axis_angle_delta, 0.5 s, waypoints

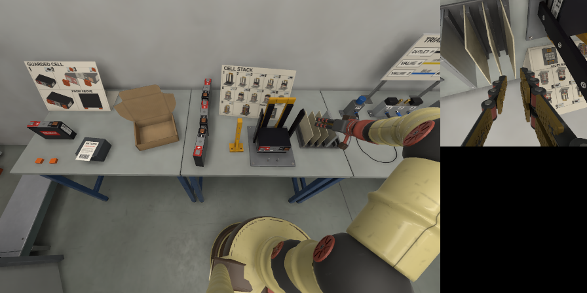R 663 -205 203, 66 26 -70, -15 97 21, 23. Base. Camera 43 200 896, 50 9 -86, 17 -98 0

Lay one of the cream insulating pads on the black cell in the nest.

position: 3.0 -1.5 -1.9; rotation: -0.98 0.03 0.20 12.1
base: 0.0 0.0 0.0
